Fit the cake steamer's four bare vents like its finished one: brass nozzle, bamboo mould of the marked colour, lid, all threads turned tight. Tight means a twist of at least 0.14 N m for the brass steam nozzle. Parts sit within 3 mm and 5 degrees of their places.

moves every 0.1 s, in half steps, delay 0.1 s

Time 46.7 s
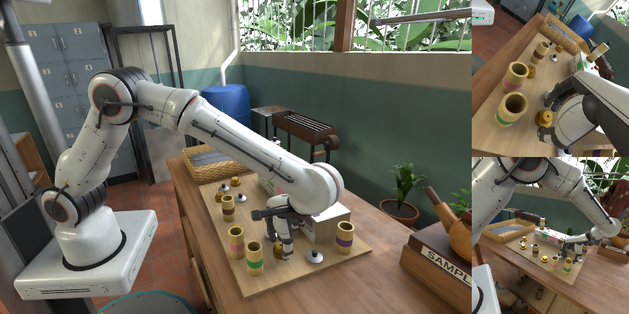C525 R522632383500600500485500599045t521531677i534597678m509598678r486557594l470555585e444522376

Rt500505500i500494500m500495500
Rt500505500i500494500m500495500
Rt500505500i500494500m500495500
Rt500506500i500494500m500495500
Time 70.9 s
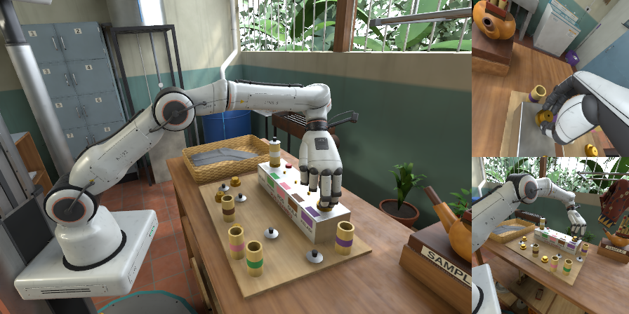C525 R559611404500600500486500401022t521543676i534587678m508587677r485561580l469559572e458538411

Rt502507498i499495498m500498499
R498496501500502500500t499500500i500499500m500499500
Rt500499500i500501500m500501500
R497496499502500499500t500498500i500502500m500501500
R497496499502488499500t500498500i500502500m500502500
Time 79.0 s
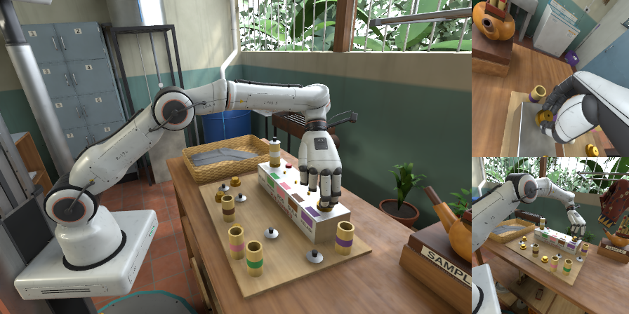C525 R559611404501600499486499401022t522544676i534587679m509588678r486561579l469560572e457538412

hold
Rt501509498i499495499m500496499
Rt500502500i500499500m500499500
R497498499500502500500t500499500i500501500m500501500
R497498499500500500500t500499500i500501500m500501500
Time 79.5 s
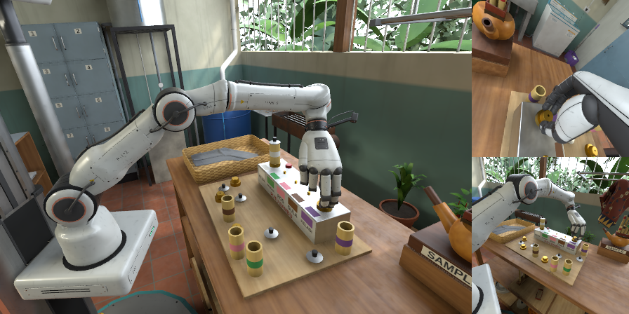C525 R558611404501600499485499401024t522543677i534588679m509589678r486561579l469560572e458539412

R497498499500488500500t500498500i500502500m500502500
R497498499500472500500t500498500i500503500m500503500
R499496498500452500500t500493499i499510499m500508499r500499502l501498503
R499496498502436499500i499508499m500506499r500499505l500498504
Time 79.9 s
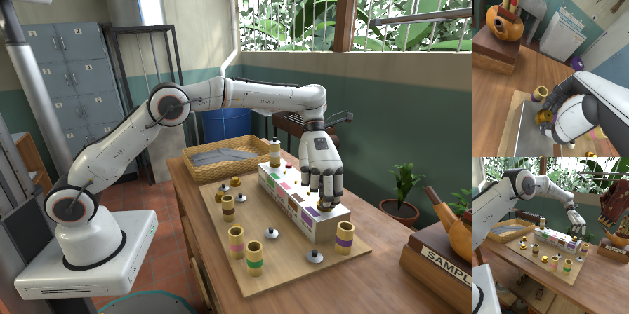C525 R559611404500600499500499400029t521541677i534591679m509591678r486561580l469560572e455535411

R496496498502426499500t500496500i499505499m500504500r500498505l501497508
R496496498502420499500r500498509l500499504
R497496499501418497500i500499500r500500506l500499503
R496496498501416497500t500501500r500501505l500500502
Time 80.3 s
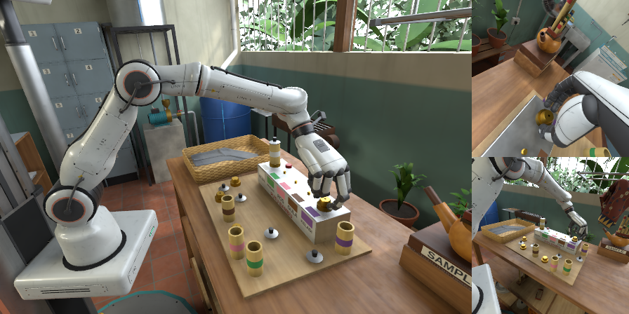C525 R559611404499600500555500416040t521535677i533597678m509597678r486558588l469557579e441520406

R496496498501420497500r500500503
R497496495502430496500l501500502
R498496497503434498500r500499502l501500502
R498496497502444499500r500499502l501500502
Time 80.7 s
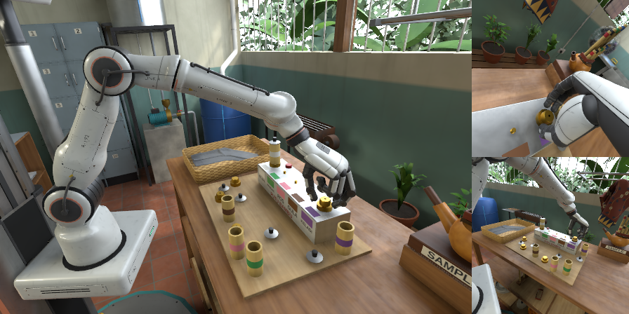C525 R558611404499600500592501460039t521536677i533597678m509597678r486558592l469557581e430512400

R498496497501452497500l500500502
R498498497502458496500l500499502
R497496495503460498500
R500496496502460499500l501499501
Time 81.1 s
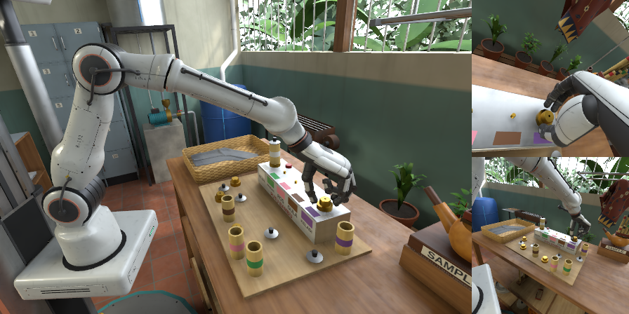C525 R558611404500600500600500495039t521536677i533597678m509597678r486557594l469556584e428510395

R500496496502460499500
R498498497502458499500
R498498497503456501500
R501498497503454501500
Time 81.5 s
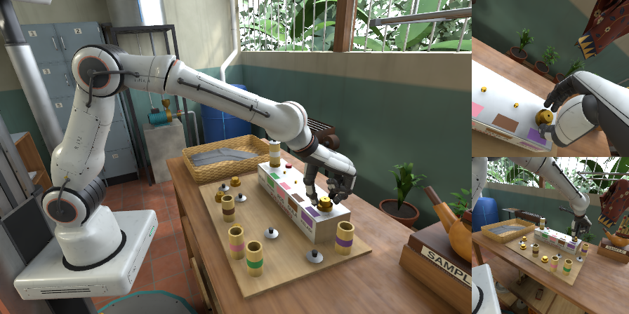C525 R558611404500600499596500526039t521536677i533597678m509597678r486557594l470555585e430511392

R499496498502450499500
R499496498502444499500
R499498498503434501500
R499500498503428501500
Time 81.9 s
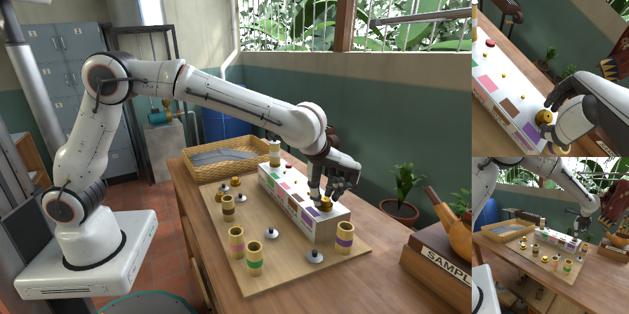C525 R558611404500600499578500562039t521536677i533597678m509597678r486557594l470555585e436514389

R498500497503424501500
R498498497502422503500
R499500498502426503500
R499500498502434503500
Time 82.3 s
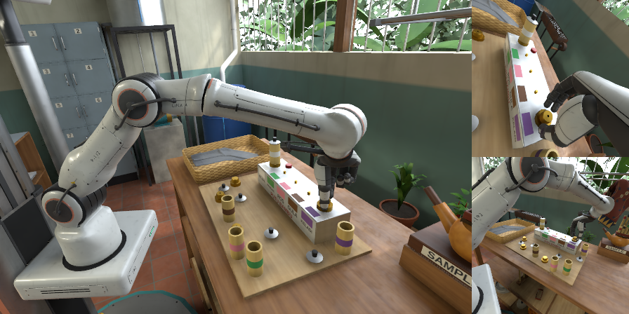C525 R558611404501600500531500595039t521536677i533597678m509597678r486557594l470555585e450526384

R496500498501450502500
R496500498501468502500
R497498499502484503500
hold
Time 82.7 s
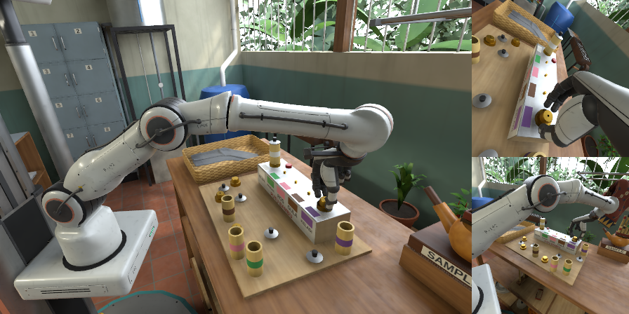C525 R558611404501600500499500600039t521536676i533597678m509597678r486557594l470555585e461540383

R497500499499500503500
R496498498
hold
hold
hold
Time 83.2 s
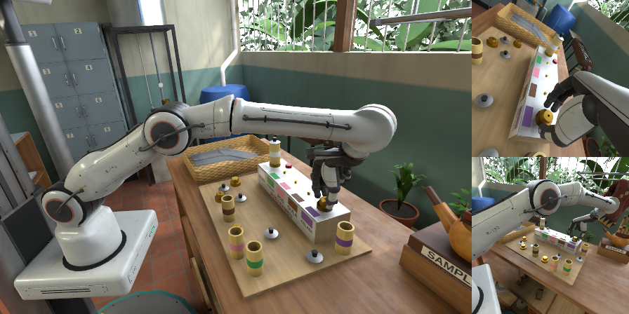C525 R558611404499600500498499600039t521536676i533597678m509597678r486557594l470555585e462543383

R500498500
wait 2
Rm500499500
Rt500505500i500495500m500495500
R497498499m500495500
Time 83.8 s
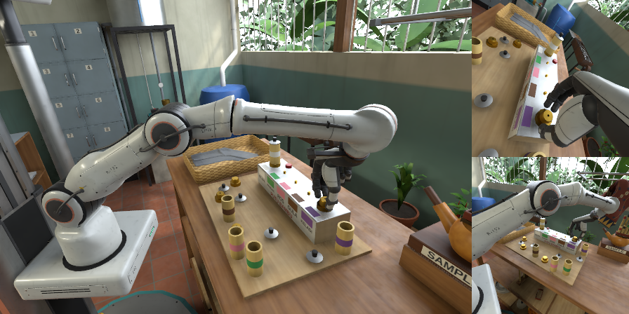C525 R559611404499600500498499600037t522537676i533596678m509595678r486557594l470555585e463543383

Ri500495500m500495500
R497498499499502498500t500504500i500495500m500495500
Rt500504500i500495500m500495500
Ri500495500m500495500
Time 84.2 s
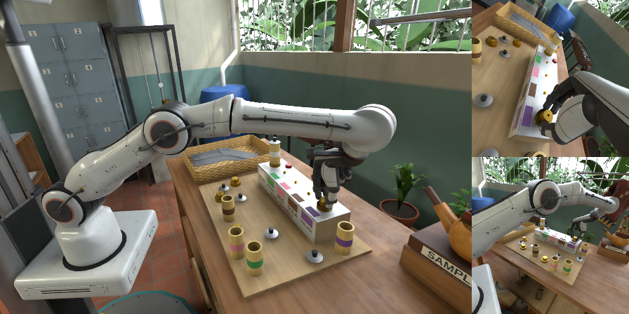C525 R559611404499600500499500600027t522542677i534590678m509590678r486557594l470555585e462542383

R497498499500502500500t500502499i500499499m500499499
Rt501507498i499497499m500497498r500500497l500500498
Rt501513496i499495498m500495497r500500496l501500496
R499498498500504500500t501515496i499493498m500493497r500500496
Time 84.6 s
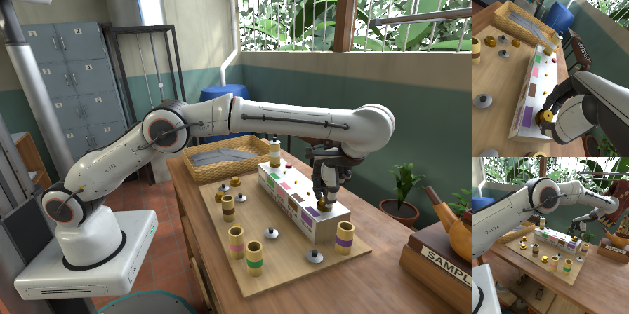C525 R558611404499600500500500600024t521543676i533588678m509588678r486557592l470555583e462541383

R497496499500514500500r500500496l501501496
R497496499500526500500r500500496l501501496
R497496499499542498500t502513497r500500496
R498496501499558498500r500501496l500501497
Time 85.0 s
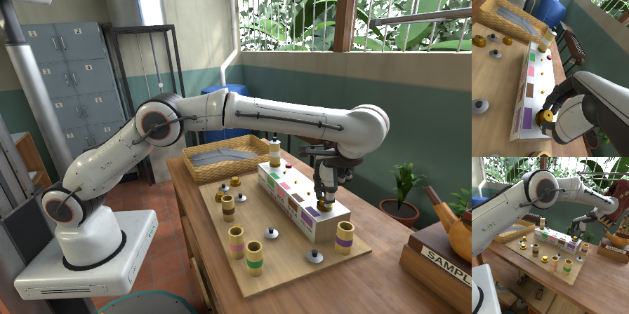C525 R558611404499600500514500599023t521544676i534588678m509588677r486557587l470556578e459537383

R498496501501570497500m499493498r499501496l500501497
R498496501500576496500
R498496501498576497500t502514496r499501496l500501497
R498496501498574497500
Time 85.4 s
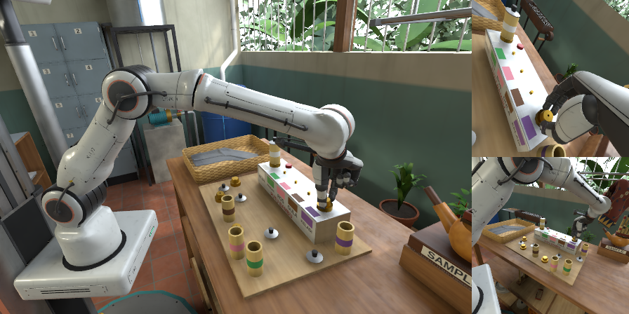C525 R558611404499600500562501578023t521544676i534588678m509587678r486558583l470558575e445522385

R498496501498568497500
R498496501498558497500r500502499l500501499
R498496501498552497500
R498496501499546498500
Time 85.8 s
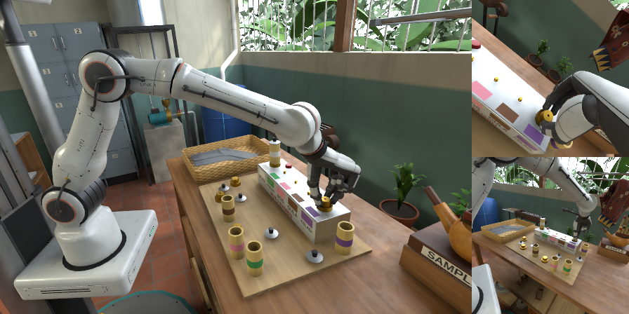C525 R558611404499600500592501540023t522544676i534588678m509587678r486559580l469559573e434513390

R498496501499542498500r500502499
R500496500497542499500
R498496501497542499500
R498496501497540499500
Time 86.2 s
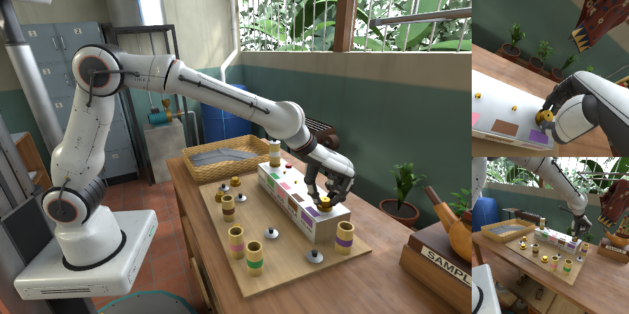C525 R558611404499600500600501507023t522544676i534588678m509587678r486561580l469559572e429511393

R500496500497540499500
R501496502497544499500
R500496500497548499500
R500496500498556501500
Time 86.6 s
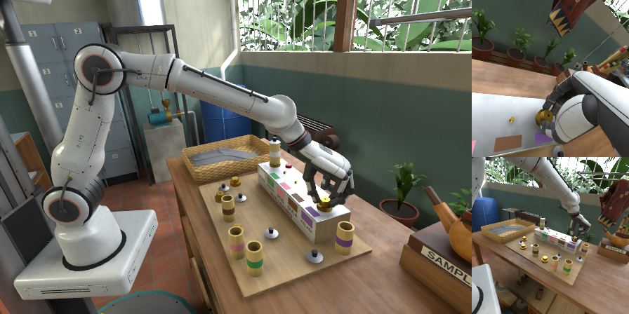C525 R558611404499600500597501475023t521544676i534588678m509587678r486561580l469559572e428510396

R500496500498562501500
R501496502497574499500
R500496500497584499500
R500496500498586501500
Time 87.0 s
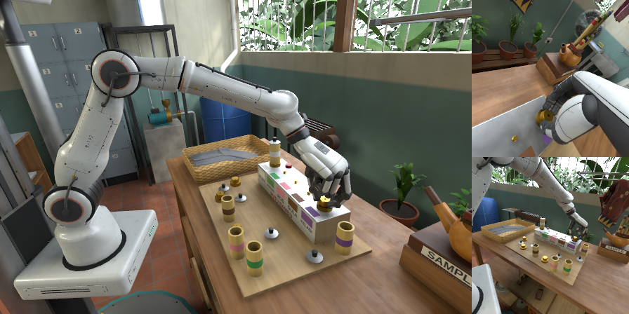C525 R558611404500600501572501431023t521544676i534588678m508587678r486561580l469559572e433513402

R500496500498584501500
R500496500499580503500
R500496500499576503500
R500496500499564503500
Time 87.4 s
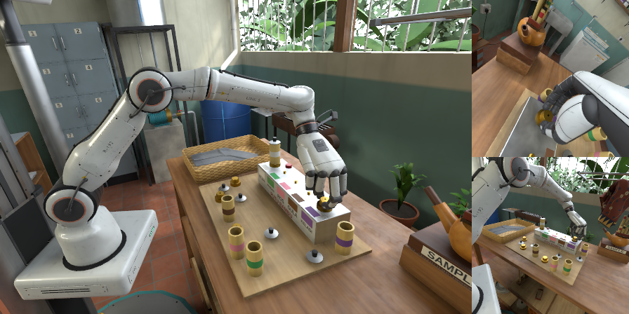C525 R558611404500600501518501402023t521544676i534588678m508587678r486561580l469559572e446525408

R500496500499546503500
R499496498499528503500
hold
R497496499500502500500
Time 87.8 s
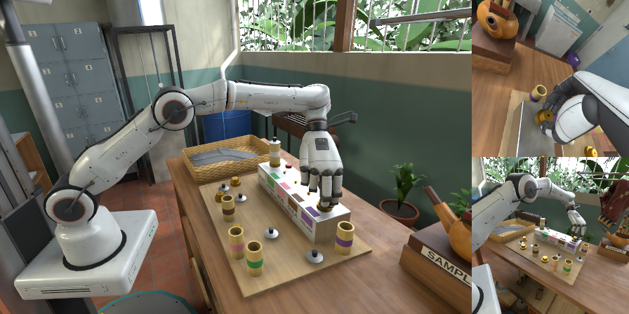C525 R558611404499600500488500401023t521544676i534588678m508588678r486561580l469559572e457538411

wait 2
Rt501507498i499497499m500497498
R497496499500502500500t499500500i500499500m500499500
Rt500499500i500501500m500501500
Rt500498500i500502500m500502500
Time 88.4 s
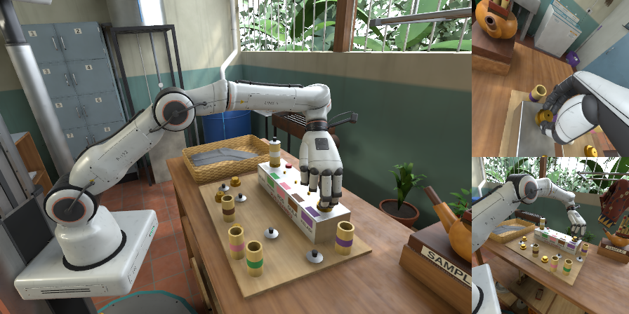C525 R558611404499600500487500401024t521543676i534588678m508588678r486561580l469559572e458539412

R499496498502488499500t500498500i500502500m500502500
R499498498500472500500t500497500i500503500m500503500
R498496497500452500500t500495500i500506500m500508500r500497504l501498504
R497498499500434500500m500506500r500496505l500498504
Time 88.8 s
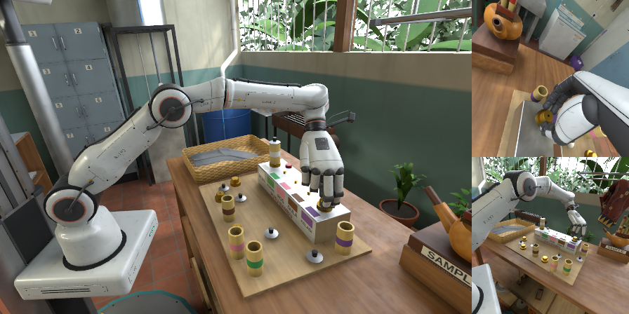C525 R559611404499600500497500400029t521541676i534591678m509591678r486561580l469559572e455535411

R497496499501424497500r500497509l501497508
R496496500501422497500r500499506
R496496498502416499500l501500505
R496498498502410499500r500500503l500500502
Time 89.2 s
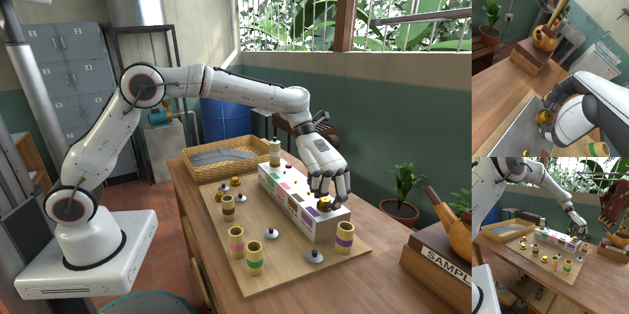C525 R559611404499600499549500413038t521537676i534596678m509597678r486557588l469556580e441520406

R496496498501418497500r500500503l500500503
R496496498502430496500r500500503
R498498497503438498500r500500503l501500502
R497498495503446498500
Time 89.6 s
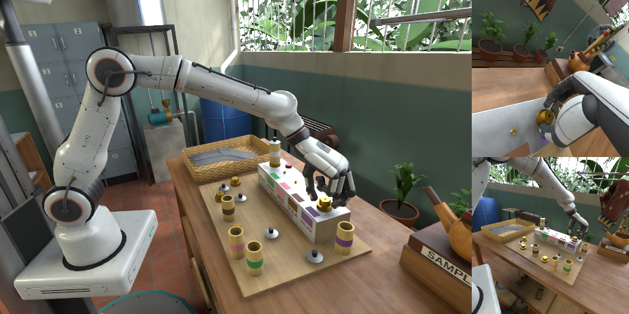C525 R558611404498600499590501457039t521536676i534596678m509597678r486557592l469556583e431512399

R498496497501452497500
R498496497501458497500
R498498497502460499500
R498498497503460501500
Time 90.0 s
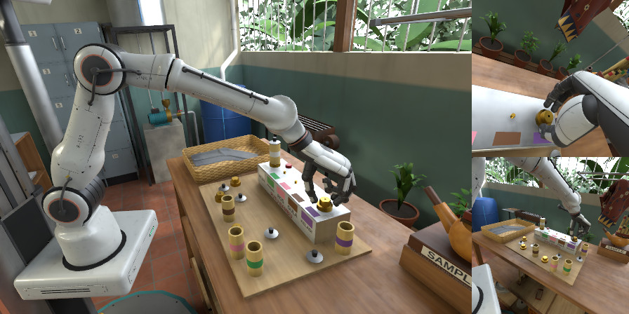C525 R558611404499600498600501494039t521536676i534596678m509597678r486557594l470556584e428510395

R498498497503460501500
R498498497503460498500
R499498498503456498500
R499498498503452501500
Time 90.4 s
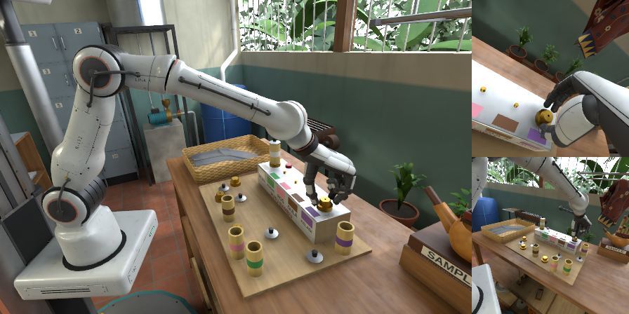C525 R558611404500600498596500529039t521536676i534596678m509597678r486557594l470556584e431512391

R499498498503450501500
R499498498503444501500
R499498498503436501500
R498500497503430501500
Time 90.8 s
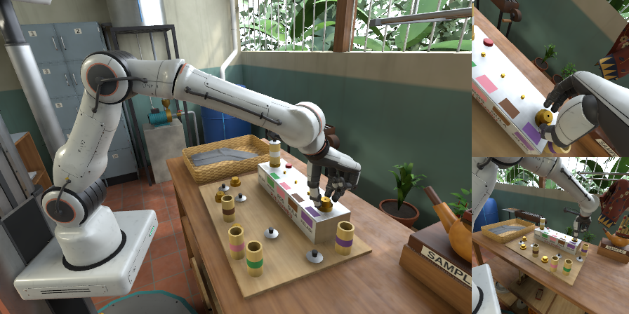C525 R558611404500600498580501560039t521536676i534596678m509597678r486557594l470556584e436515389

R498500497503424501500
R499500498501422502500
R499500498502426503500
R497500499502436503500
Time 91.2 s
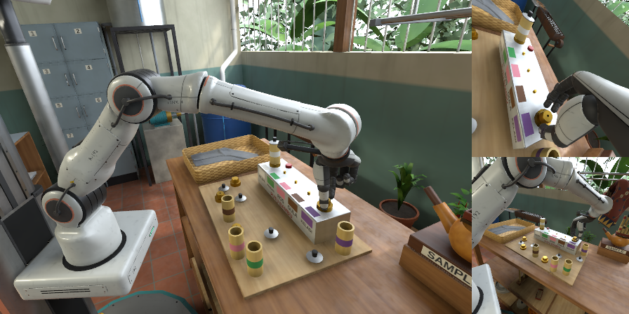C525 R559611404502600499536501593039t521536676i534596678m509597678r486557594l470556584e449526385

R496500498502452503500
R497500499500468504500
R497500499
R497500499501496502500
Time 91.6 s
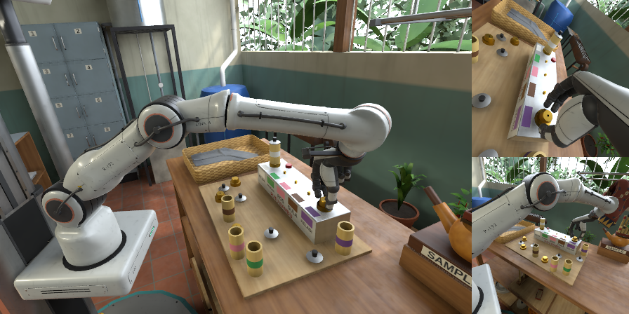C525 R559611404501600500499500600039t521536676i534596678m509597678r486557594l470556584e461540383

hold
hold
R497500499t500503500i500497500m500496499
Rt500504500i500495500m500495499
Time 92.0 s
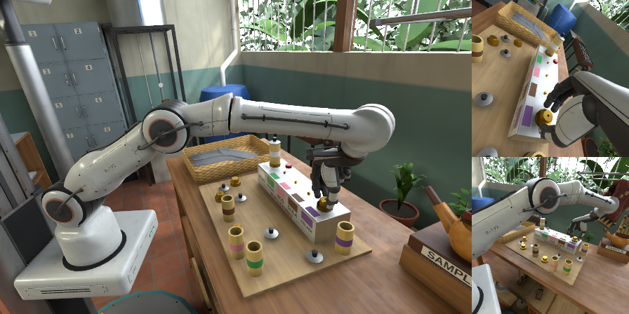C525 R559611404501600500497500600039t521536676i534596678m509597678r486557594l470556584e462542383

R496498498500502500500m500495500
Rt500503500i500495500m500496500
R497498499500502500500t500503500i500495500m500496500
Ri500495500m500495500
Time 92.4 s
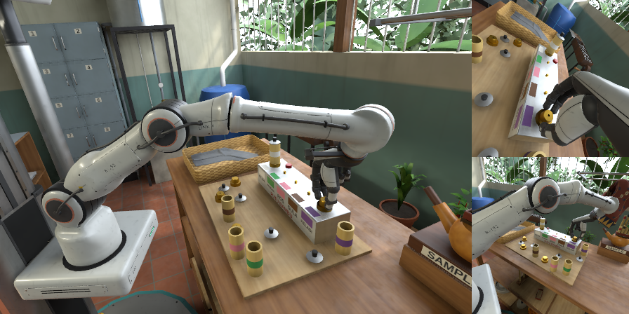C525 R558611403501600500498500600029t521540676i534591678m508591678r486557594l470556584e461541383

Rt500503500i499500500m500501500
R497498499500502500500t500499500i499499500m501500500
Rt501507498i499496498m500497498r500500498l500500499
Rt502515496i499491497m500492497r500500496l500500496
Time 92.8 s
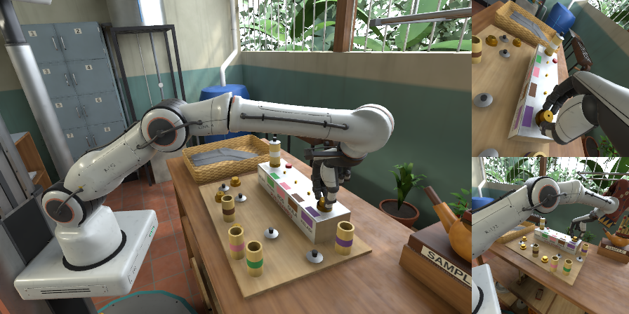C525 R558611404500600500499500600026t521542676i533589678m509590678r486557594l470556584e461541383

R497498499500502500500t502520494i499489497m499490496r500500496l501500496
R497498499500504500500r500500496l501501496
R497498499500514500500r500500496l501501496
R497498499500528500500m500491497r500500496
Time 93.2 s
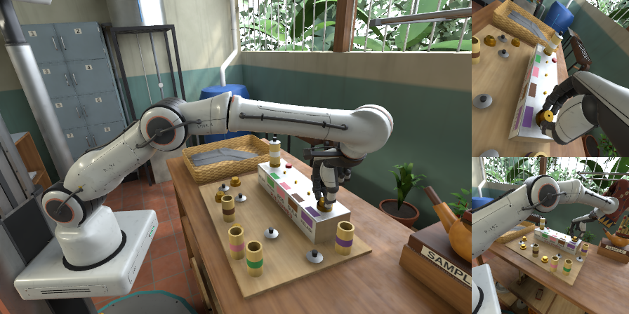C525 R558611404500600500501500600022t521544676i534587678m508588677r486557589l470556580e461540383

R499498498500546500500r500501496l500501497
R499498498499562498500r499501496l500501497
R497498499499574498500
R497498499499582498500r499501496l500501497
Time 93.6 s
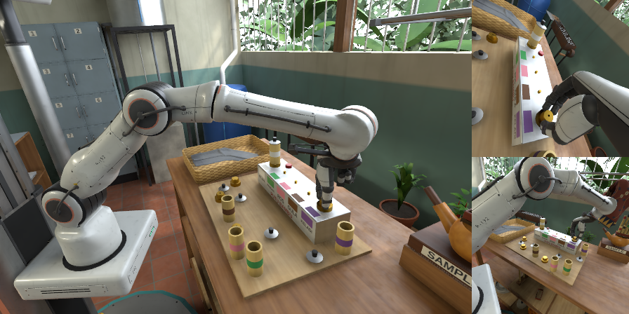C525 R558611404499600500533500595022t521544676i534587678m509588677r486558584l470558576e452529384

R499496498499580498500
R499496498499572498500
R497496499498566497500r500502499l500501499
R497496499498558497500
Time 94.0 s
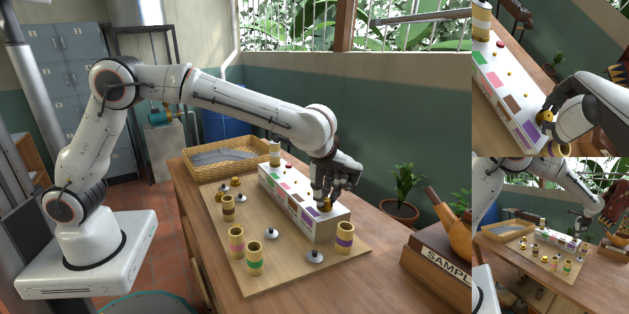C525 R558611404498600501580501560022t521544676i534587678m509588677r486558581l469559573e438516388

R497498499497550499500
R499498498497546499500i498490497r500502499
R499498498497544499500
R497496499497542499500
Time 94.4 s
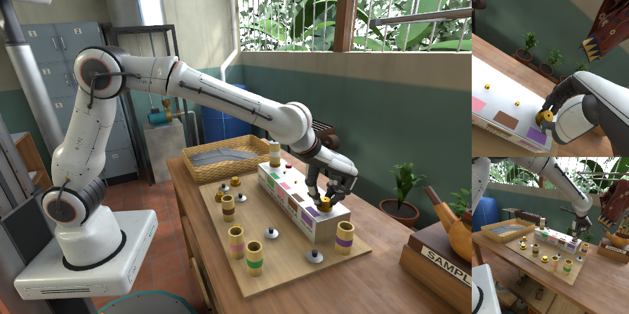C525 R558611404499600501597500524022t522544676i534587678m509588677r486560580l469560573e430511392

R497498499498540501500
R497498499500540500500
R497496499500542500500
R499496498498544501500
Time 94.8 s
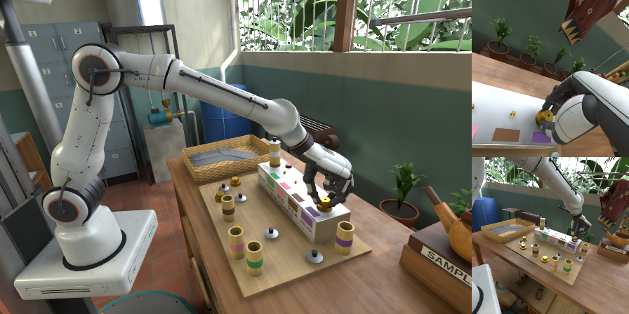C525 R558611404500600501600500493022t521544676i534587678m509588677r486561579l469560572e428510395

R498498501498550501500
R497496499498558501500
R499496498498566501500
R499498498498576501500
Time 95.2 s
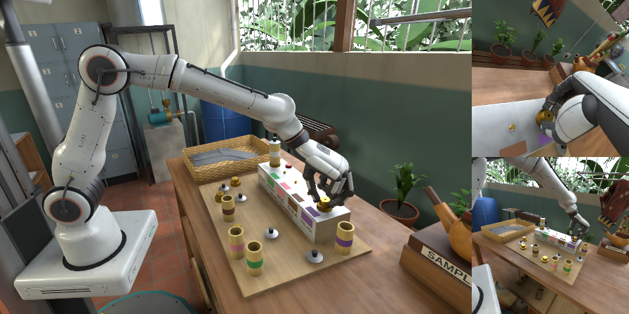C525 R558611404500600501590500456022t521544676i534587678m509588677r486561579l469560572e430511399

R497496499498584501500
R497496499499588503500
R497496499499588503500
R496496498499580503500t507517495i497492497
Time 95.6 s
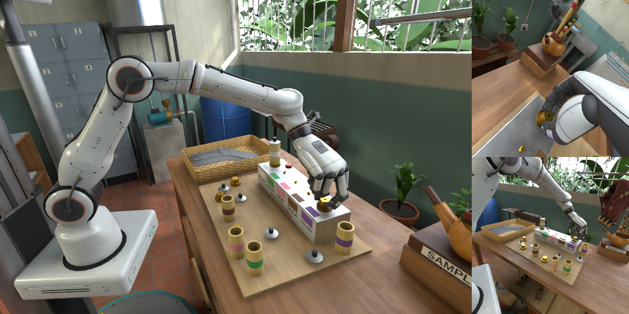C525 R559611404501600501549500413021t518544675i534585678m509588678r486561579l469560572e440519406

R496498498499572503500t508512497i498495498m500493497
R495498498499558503500t510513497i498494498m500492497
R496500500501540502500t510515496i498492497
R495502498502522503500t510517495i498491497m499491496
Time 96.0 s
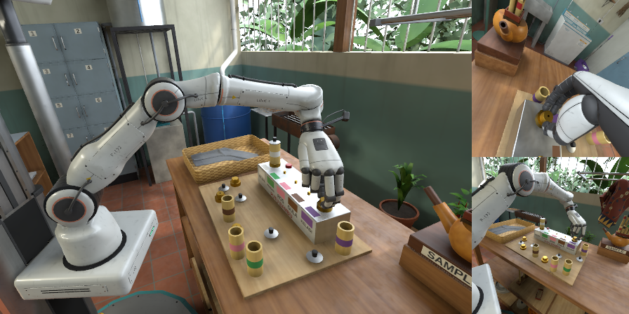C525 R559611404502600500497500400022t517544675i534586678m509589678r486561579l469560572e454533411

R495502498t507518495i498490497m499489495
hold
Rt508518495
Rt507515496i498492497m499491496
